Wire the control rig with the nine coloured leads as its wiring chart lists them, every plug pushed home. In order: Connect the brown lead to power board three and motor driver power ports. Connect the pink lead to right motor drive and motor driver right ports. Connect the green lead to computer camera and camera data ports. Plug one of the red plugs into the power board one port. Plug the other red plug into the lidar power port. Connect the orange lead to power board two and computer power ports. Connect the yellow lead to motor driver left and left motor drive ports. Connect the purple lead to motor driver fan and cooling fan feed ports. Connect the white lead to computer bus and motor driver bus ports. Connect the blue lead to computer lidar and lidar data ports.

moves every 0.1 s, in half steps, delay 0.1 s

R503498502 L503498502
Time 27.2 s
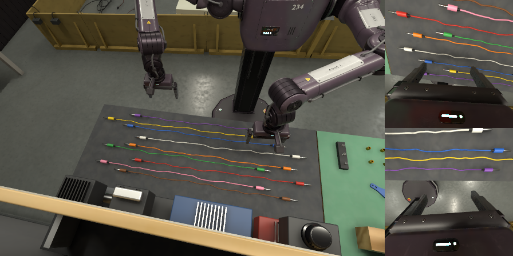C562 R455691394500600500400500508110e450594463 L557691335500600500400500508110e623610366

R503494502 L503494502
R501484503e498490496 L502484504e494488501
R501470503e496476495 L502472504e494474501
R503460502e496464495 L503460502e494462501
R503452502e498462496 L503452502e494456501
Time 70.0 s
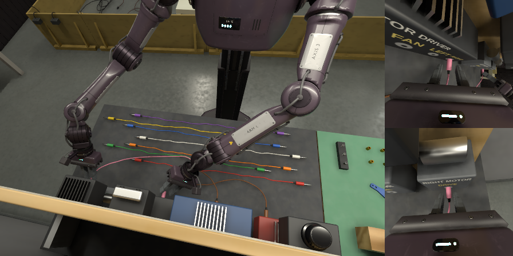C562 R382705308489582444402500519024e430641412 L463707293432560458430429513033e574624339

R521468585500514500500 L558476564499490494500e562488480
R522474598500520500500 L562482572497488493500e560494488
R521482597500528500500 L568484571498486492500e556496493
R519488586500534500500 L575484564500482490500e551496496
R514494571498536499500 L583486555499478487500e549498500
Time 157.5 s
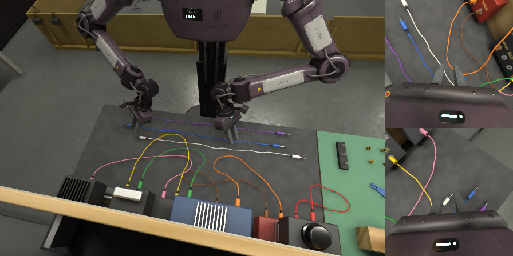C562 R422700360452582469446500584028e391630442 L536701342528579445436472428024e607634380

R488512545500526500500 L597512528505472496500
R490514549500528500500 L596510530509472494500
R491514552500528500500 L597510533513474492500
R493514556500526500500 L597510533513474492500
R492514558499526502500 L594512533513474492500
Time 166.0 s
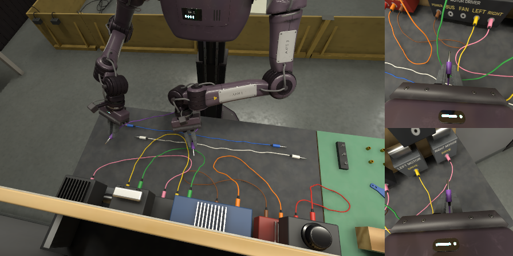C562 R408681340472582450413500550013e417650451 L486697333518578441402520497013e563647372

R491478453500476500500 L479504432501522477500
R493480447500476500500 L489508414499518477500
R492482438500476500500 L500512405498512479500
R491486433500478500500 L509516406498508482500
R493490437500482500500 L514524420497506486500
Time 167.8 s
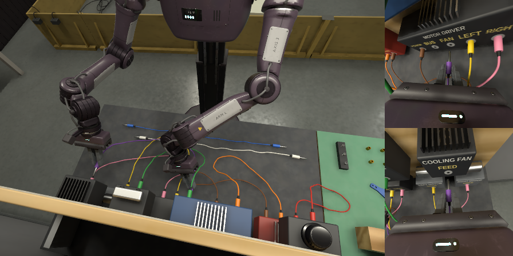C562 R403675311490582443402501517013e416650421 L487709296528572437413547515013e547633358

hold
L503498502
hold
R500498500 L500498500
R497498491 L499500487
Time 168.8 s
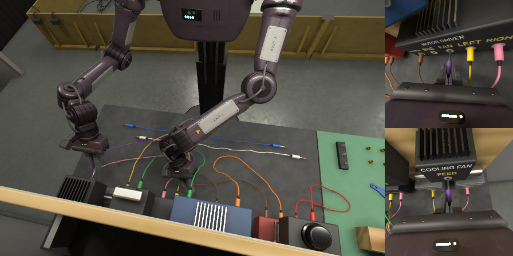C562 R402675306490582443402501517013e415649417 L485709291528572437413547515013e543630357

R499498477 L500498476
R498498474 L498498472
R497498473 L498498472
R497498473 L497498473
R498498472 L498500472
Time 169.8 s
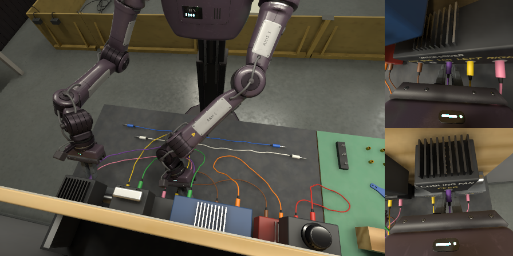C562 R401675299490583444401500517013e414646410 L484709284529573438413547515013e535627358

R503498502 L503500499
R504498505 L503500502
L503498502
R505498503
hold
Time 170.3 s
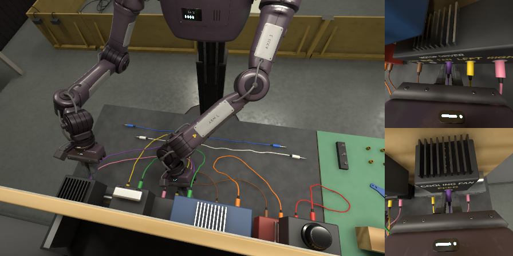C562 R401675299490582444402500517013e414647412 L484709284528572437413547515013e538628357

hold
R505498503500500500515 L503498502500500500514
L503498502500500500511
hold
hold
hold
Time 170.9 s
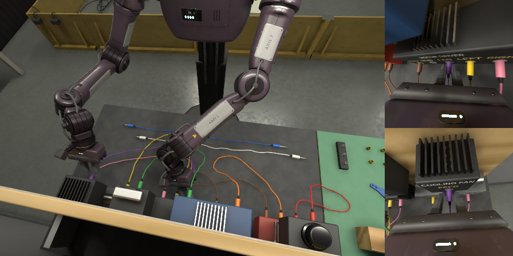C562 R401675299490582443402500518028e414647412 L484709284528572437413547515024e538628357

hold
R503492507 L501492513
R505484518 L498482528
R509476533 L496474548
R513472548499504502500 L494468571501500503500
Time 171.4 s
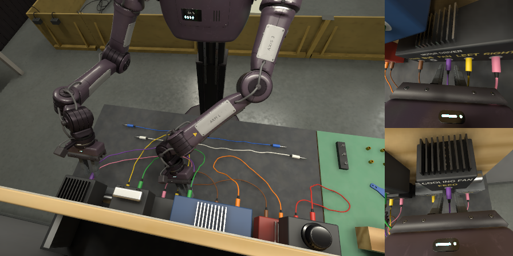C562 R401673303490582443402500518028e415648414 L483706289528572437413547515024e542630357

R512474560497510501500 L493468588501498506500
R514482568496514499500 L493474598500496507500
R514490571496518502500 L499478604500492510500
R514496571496520502500 L508478605503488514500
R516500565494522501500 L519478603503482517500
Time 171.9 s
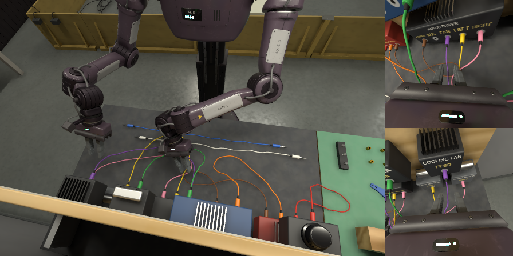C562 R404669321481579442405500531028e421653428 L482699316524575439408539511024e553641366

R515504556496524502500 L528478600502478521500e535546555
R514506546496526502500 L542482587501476523500e543540554
R514510539496526502500 L555488567500472522500e559528545
R516514533496524502500 L570494543500468522500
R514516529496524502500 L584498519498468520500
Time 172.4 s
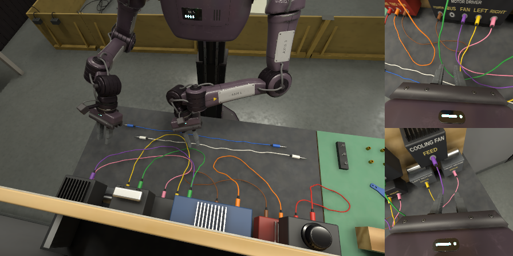C562 R408671333466577445415500553028e411647446 L494694336522580445402518488024e568650379

R513518526498526503500 L593500503496470519500
R513516526498524503500 L595500495496470519500
R513516526496524502500 L597500494494468520500
R514516529496524502500 L597502494492468519500
R514516529498526503500 L598502492492470519500
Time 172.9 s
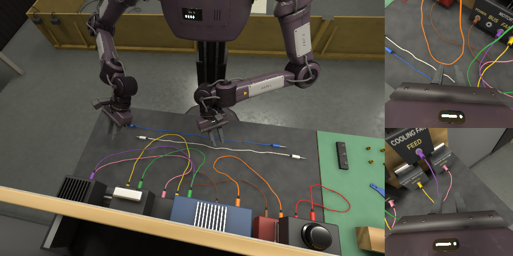C562 R411676340452574453430500571028e394633445 L519695336522582447409499459024e593646385

R512516528498526503500 L598502495490470518500
R513518526498524503500 L601502492491468513500
R515520527498524503500 L605506492494466508500
R515522527499524502500 L606510491499466502500
R518528527499524497500 L604512490502466497500e522502564
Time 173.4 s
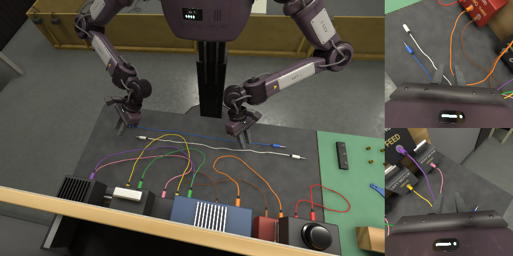C562 R414682347440572465449500586028e390630436 L547696333530581450426487434024e613635394

R523536526499524494500 L604516490506466495500
R528542522500524493500 L604516490508464491500
R532548520500524490500 L606516488508464491500
R534554518500522486500 L604516487510466492500
R533558516500520486500 L602520490512466494500
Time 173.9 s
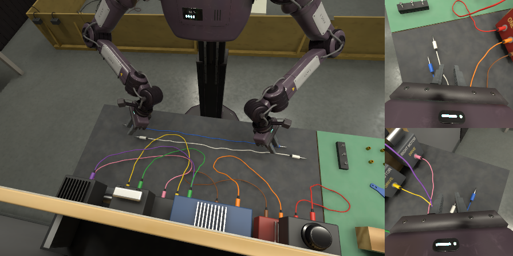C562 R422695353440577478470504595028e397637433 L576701330548582470451497413024e611640411

R530562516499520487500 L598524492509464494500
R523558513497520491500 L581528495505466496500
R514554507497518493500 L559536499501470498500
R508544503498516496500 L537538503498476499500
R502532504499512497500 L519534504496482499500
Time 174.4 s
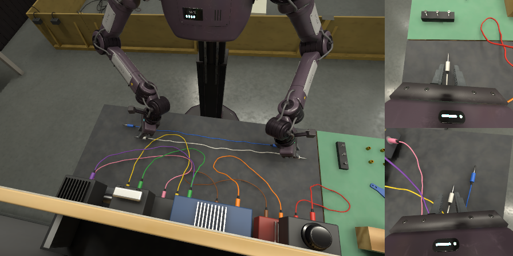C562 R427710355443581488488507599028e403643431 L596710329556582490479502402024e606645413

R499522504498508499500 L509524504494488501500
R498512503500506500500 L504512505497494501500
R499504502 L499506504
R501502503 L499502502500498500500
hold
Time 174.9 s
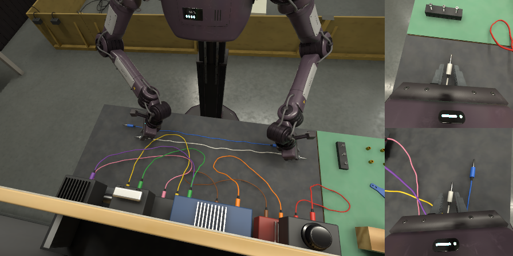C562 R427713356443582491493507600028e405644430 L598714330557582492486500401024e605645412

hold
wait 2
L498498503
R496500502
hold
L499498502
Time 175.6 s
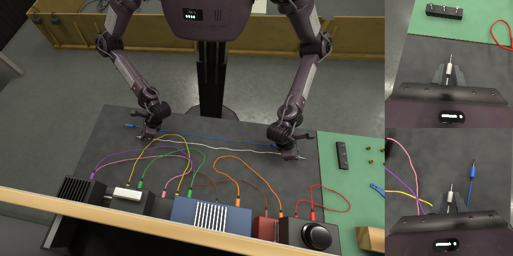C562 R427714356443582491493507600028e405644430 L597714330557582492486500401024e605645412

hold
hold
R499500502500496500500 L499500502500504500500
R500504500503492499500 L500502500500506500500
R502506501507488500500 L500506500500510500500
R502510501509484501500 L500510500499512502500
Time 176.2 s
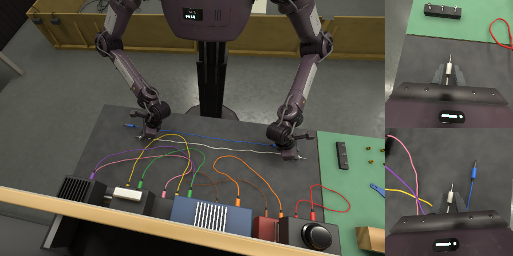C562 R427715356444582490488504599028e405644430 L597715330556582489481500402024e606644412

R502516501506488502500 L500516500499510502500
R501520503504492501500 L500518500
R501518503 L500514500498502499500
R499512502 L500508500
L499504502500500500500
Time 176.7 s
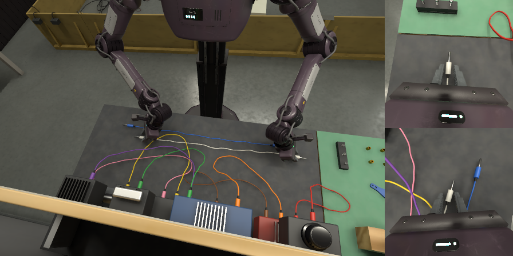C562 R427719356444582489481500598028e405644429 L597719329556582486476500403024e608643411

hold
hold
R499500502500500500472 L499500502500500500476
hold
hold
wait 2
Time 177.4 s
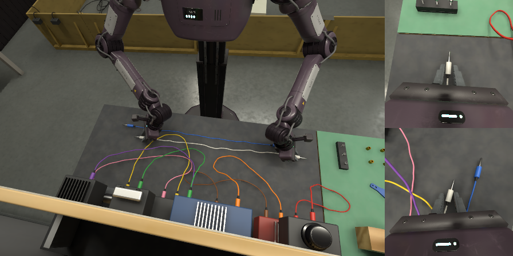C562 R427719356444582489481500598014e405644429 L597719329556582486476500403013e608643411

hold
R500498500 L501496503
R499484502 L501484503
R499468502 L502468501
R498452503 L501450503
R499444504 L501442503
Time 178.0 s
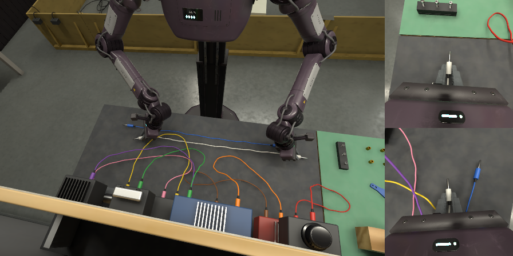C562 R427715355444582489481500598013e404644431 L597715329555582486476500403013e608643414

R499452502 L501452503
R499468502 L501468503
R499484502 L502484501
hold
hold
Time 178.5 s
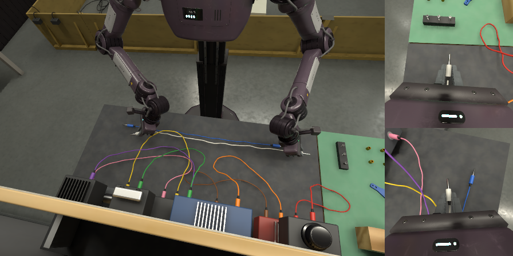C562 R427705356444582489481500598013e404644433 L598705329556582486476500403014e607643416

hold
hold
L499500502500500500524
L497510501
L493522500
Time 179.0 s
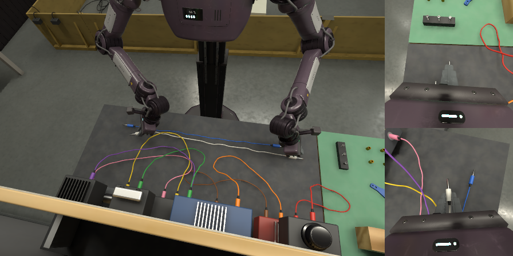C562 R427705356444582489481500598013e404644433 L597706329556582487477500403000e607643415

L489536498500498500500
L488544499
L493542500
L497534501
L499524502
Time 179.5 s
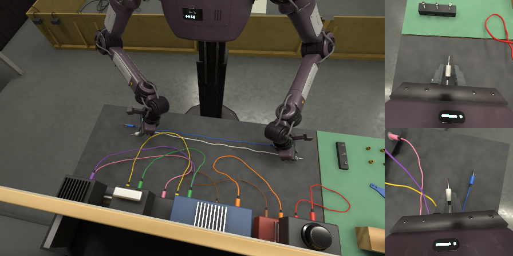C562 R427706355444582489481500598013e404644433 L595717328556582487478500403024e607644410

L499514502
hold
L499500502
L499500502500500500476
hold
hold
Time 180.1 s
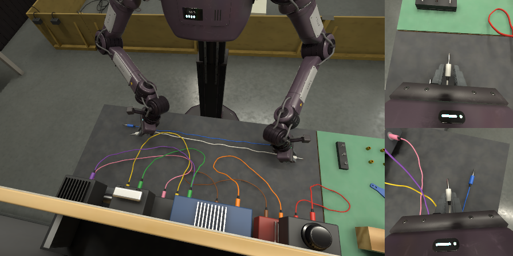C562 R427706356444582489481500598013e404644433 L595719328556582487478500403024e607644409

hold
hold
hold
L499498504
L499484504
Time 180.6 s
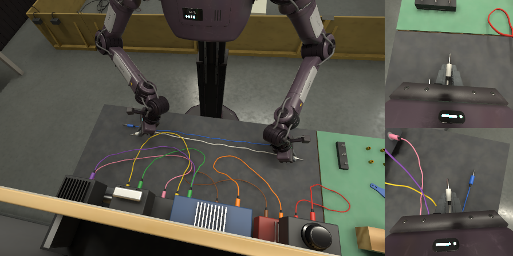C562 R427706356444582489481500598013e404644433 L595719328556582487477500403013e607644409

L501466503
L501450503
L501444503
L501452503
L501468503
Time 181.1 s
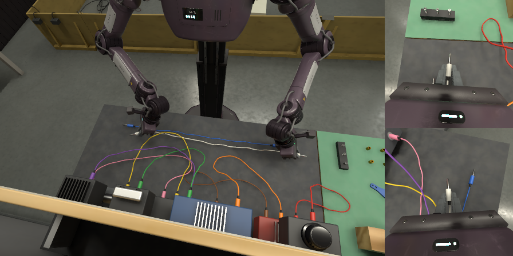C562 R427706356444582489481500598013e404644433 L595708329556582487477500403013e607644414

L500484500
hold
hold
hold
R508492503497496498500 L485496504497506501500
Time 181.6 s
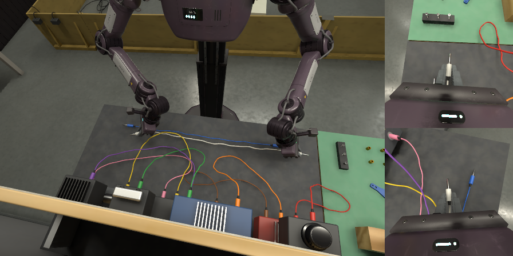C562 R427706356444582489481500598013e404644433 L595706328556582487477500403013e606644414

R517486504492490494500 L468494507494514501500
R524478507488486492500e485488519 L454494510492522502500
R530472509488482489500 L442492511491526503500
R535468509487478486500 L430490513491530506500
R537468506486476485500 L424490511490534508500
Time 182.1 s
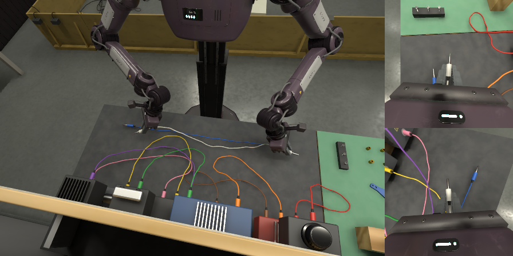C562 R434699357454585473467512594013e399639437 L582704330550582470458493410013e614638411

R545468502487476486500 L424492511490534508500
R551466496489474488500 L424492511491534506500
R560468488492474490500 L426492512493534507500
R564472478496474492500 L429492512492532509500
R567476473498476496500 L430492513493530510500
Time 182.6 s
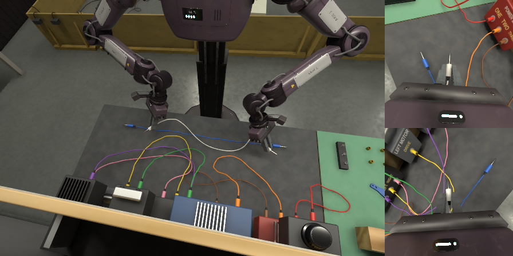C562 R449691354472586457448524582013e396637437 L561702333532580449432482429013e621625395

R565480472498476499500 L436494512494530508500
R565480469500476500500 L432498514495532507500
R570480468500476500500 L429500512494532508500
R574478463500476500500 L422502511496534509500e468472427
R575478462500474500500 L421504509497536508500
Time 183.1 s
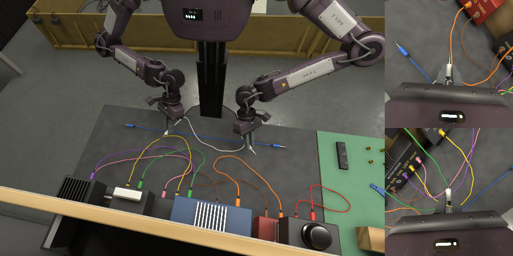C562 R468685345482586451430524568013e407646427 L541701334508579439416473453013e616615374

R573478461498474499500 L419506508497536508500
R570478456497474501500 L419508508497536508500
R567480452496474502500 L418506506496536509500e463500462
R565480448493476503500 L418506506498536511500e464500468
R562480446493476503500 L421506494499536509500e472504478
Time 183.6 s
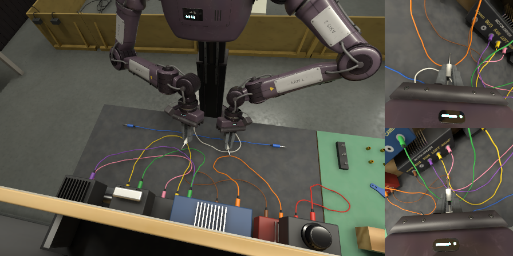C562 R488680332493584446416524548013e421651414 L519703335481576438408465485013e606615362

R559480443493478503500 L427510476500534507500e477504484
R557482442492478502500 L438510450500532507500e480498484
R553482437492478502500 L455510425500528507500e481492482
R542486429493478503500 L468512410501522506500e479490481
R526488423494480501500 L475510403502518504500e472492478
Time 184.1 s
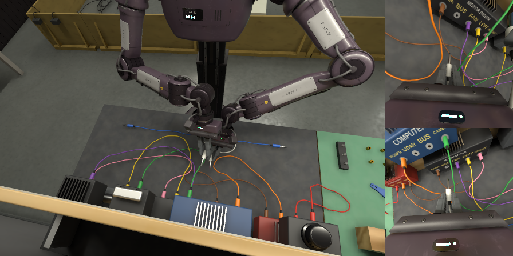C562 R503676314503580441407524528013e431649400 L504707318460574446410459511013e600614357

R511492425496484499500 L478506405501512503500e467496477
R498496433498490499500e519484462 L482504417e465500481
R490498444498492499500 L485500434500502500500e465502483
R490498459 L488498450e470502487
R494498474500496500500 L492498465e478502490
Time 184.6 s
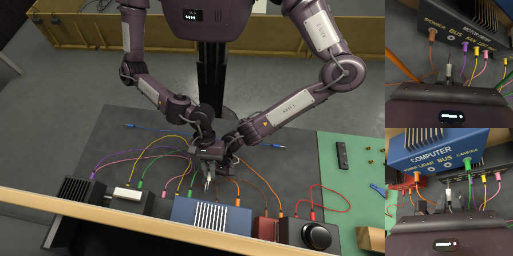C562 R504675296509579440405524518013e436645391 L500708297456574450411457516013e592613352

R497498486 L496498481
R496498495 L497498493
R497498501
L499498502
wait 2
R492500490 L495502487
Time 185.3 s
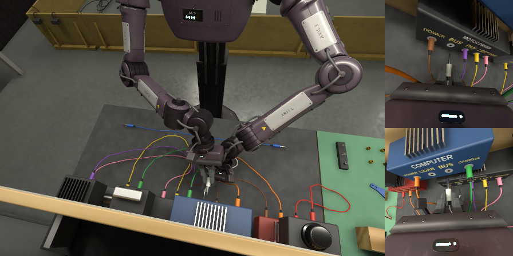C562 R503675294510579440404524517013e437644390 L499708294456574449411457516013e590614351

R487500476 L489506470
R487498476 L490504472
R493498483 L494500481
R495498487 L496496485
R496496485 L495496482
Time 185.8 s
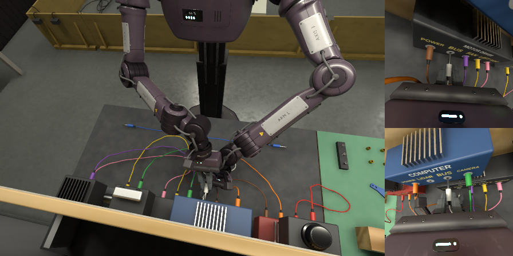C562 R501675288510580440404524517013e438643387 L498709287456574450411457516013e586615350

R494498474 L494498474
R493500471 L493500471e474498492
R494500474 L495498472
R494498474 L494498474
R495500472 L494498469
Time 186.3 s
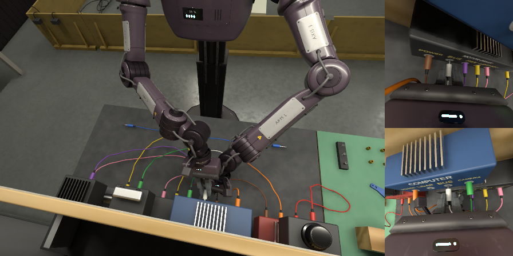C562 R500675284509580441404524517013e440640383 L497709283456575450411458516013e582615349

R494500474 L493498468
R495500479
R496498488
R497498493 L498498492
R498498499 L499498497
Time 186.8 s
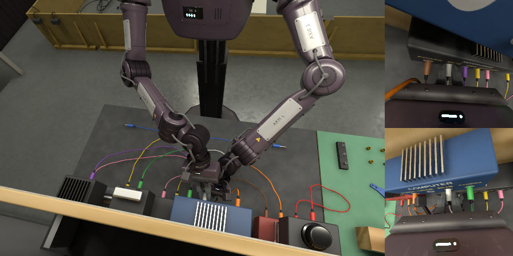C562 R500675282510580441404524517013e441639383 L497709280456575450411458516013e580615348

R499498502 L499498502
R499498504 L499498504
R499498504 L499498504
hold
R499498504
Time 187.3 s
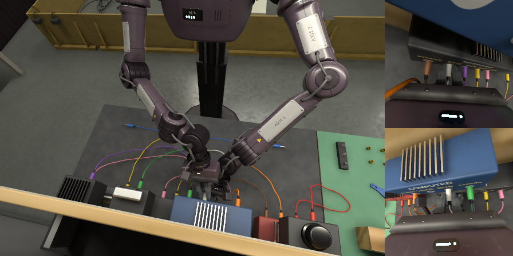C562 R500675281510580440404524517013e440640383 L497709280455574450411457516013e582615349

hold
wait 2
R500498507 L501498506
L500498507
hold
hold
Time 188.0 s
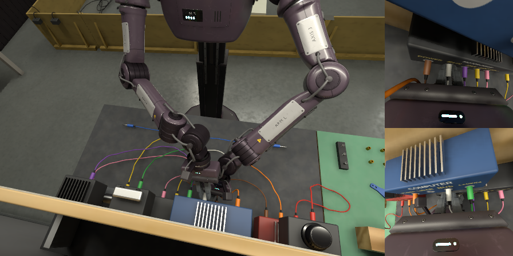C562 R500675282510579440404524517013e439640384 L497709280455574450411457516013e582615349

R500498510500500500515 L500498507500500500515
R500498510500500500511
hold
hold
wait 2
R498492506 L503494507
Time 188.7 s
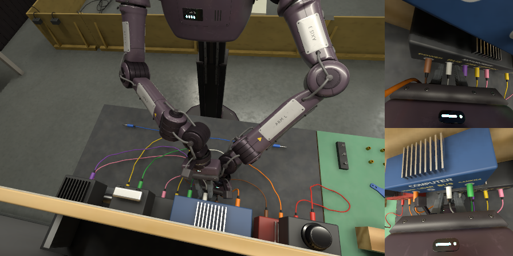C562 R501675283510579440404524517024e439640384 L497709281455574450411457516028e582615349

R497480522 L510484521
R494472547500502500500 L519474540498496499500e532482503
R487468569500506500500 L524468560499494497500
R479472583501512503500 L525472576501490496500
R471478592501516503500 L524478585499484494500
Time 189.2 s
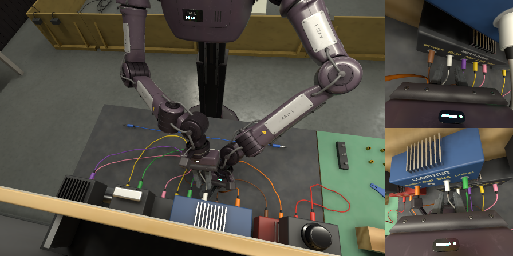C562 R498669294508579440405524520024e437646393 L501704291458575448410458513028e593611352

R464488591501520503500 L525482590499480494500e532500517
R453498589502524504500 L526482589500478493500e527498514
R445508586502528504500 L527482587498476492500e520504514
R437518581504530505500 L529480588498474492500e514512515
R430526573504532505500 L531480585501472491500e512522518
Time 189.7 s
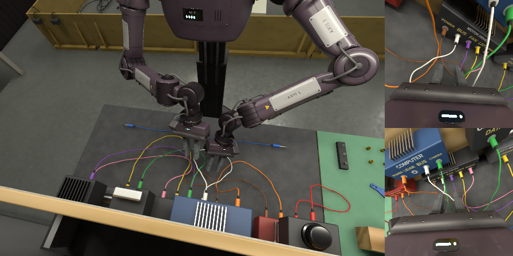C562 R486668317492580440411521540024e427651408 L509698315474576441407464494028e601612357

R427534566504532505500 L538482579502470489500e511540530
R424538561504532505500e451488536 L545484565502468489500e521560551
R424540561504534505500e455488537 L555486548501468491500e528570573
R426538561504534505500e457488538 L566492531502468489500e531564582
R427538559504532505500e460484540 L572494518502468489500
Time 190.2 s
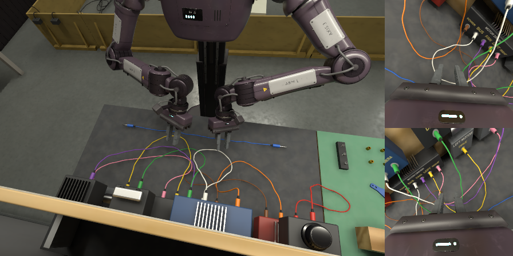C562 R466678334471581449426516566024e412648419 L521694333498579438410472467028e607626372

R426538558504532505500 L575498511504466491500
R424538557505534503500 L576500506504468491500
R423538556505534503500 L579506509504468491500
R423538556505534503500 L581510510506468492500
R422538553505534503500 L580514511506468492500
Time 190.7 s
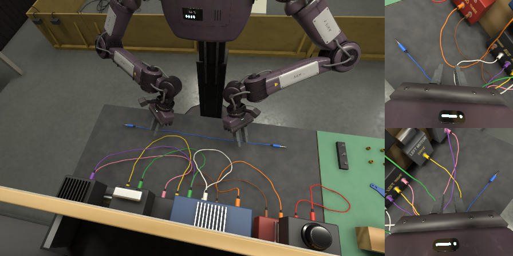C562 R445689349455581464450510586024e402643431 L542694336523581446422481440028e614633392

R422538553506534502500 L579518513506468492500
R424540554504534501500 L579524513506468492500
R424540554504534501500 L581530517507468493500
R423540551506534502500 L578534517506468495500
R429544550506534502500 L575536518506468495500
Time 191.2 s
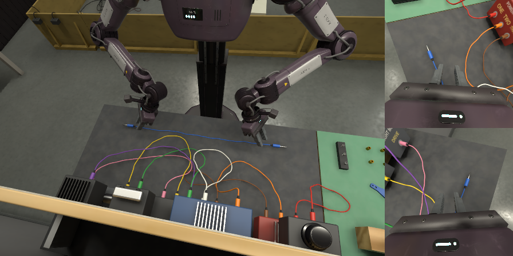C562 R423700363445582485480505598024e399639444 L564701340543582462444491418028e616635406

R442544542506532502500 L565538515508470496500
R457542531504528501500 L551538514508474496500
R471538521503522499500 L535534509505480496500
R483530515502518501500 L519530504504484498500
R492520509502512501500 L511524502504488498500
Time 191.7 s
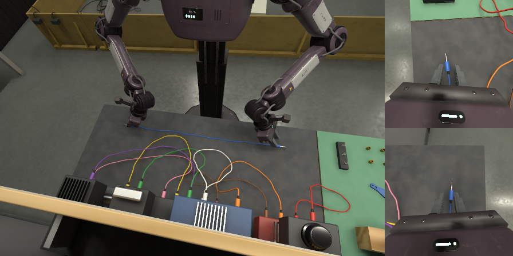C562 R410712372443582503507501600024e403641448 L578711343553582479465498406028e612639412

R497512505502506501500 L505512503
L502504501500498500500
hold
hold
hold
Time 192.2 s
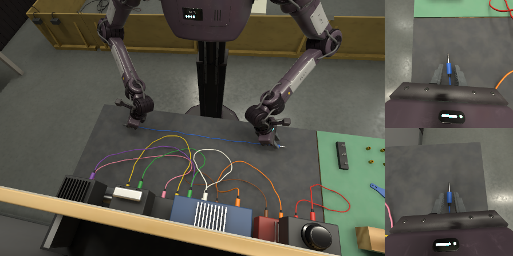C562 R409714373443582507511500599024e404642448 L579714343554582482469500405028e611640412

hold
R500500500
R501500498 L500500500
R501500498 L501500498
hold
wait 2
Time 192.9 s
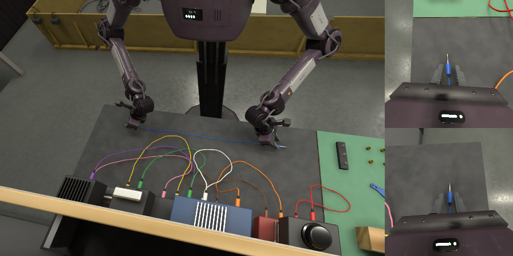C562 R409714372443582507511500599024e404642447 L579714342554582482469500405028e611641412

R501500503500498500500 L501502503
R502502501500494500500 L500506500500502500500
R502506501498488499500 L501512498500504500500
R502508501498486499500 L501516498500506500500
R501514503500490500500 L500516500
R502520501500494500500 L502514501
